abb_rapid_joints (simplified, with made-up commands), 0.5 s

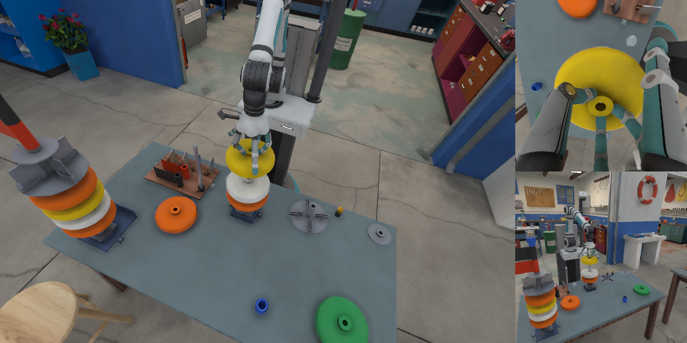R joints -11 -2 121 0 60 -127, 452 77 369, 1 0 -100, -74 67 0, 33, tips 0 -25 146, 99 -32 141, 14 20 146, -15 20 146, -98 -32 141. Torso joints 602. Base. Camera 1009 274 913, -65 -19 -74, -37 93 8
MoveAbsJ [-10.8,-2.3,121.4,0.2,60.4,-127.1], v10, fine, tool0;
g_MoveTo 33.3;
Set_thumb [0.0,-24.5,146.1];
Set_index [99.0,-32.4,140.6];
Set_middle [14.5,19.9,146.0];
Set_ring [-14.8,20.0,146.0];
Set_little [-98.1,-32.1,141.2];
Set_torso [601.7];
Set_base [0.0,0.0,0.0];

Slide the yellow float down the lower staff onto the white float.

MoveAbsJ [-10.9,4.5,126.8,0.2,48.1,-127.1], v200, fine, tool0;
g_MoveTo 18.4;
Set_thumb [0.0,-16.5,142.1];
Set_index [100.5,-32.9,139.9];
Set_middle [11.1,14.7,143.7];
Set_ring [-10.8,16.0,144.0];
Set_little [-100.5,-32.2,139.7];
Set_base [-0.1,0.1,0.0];
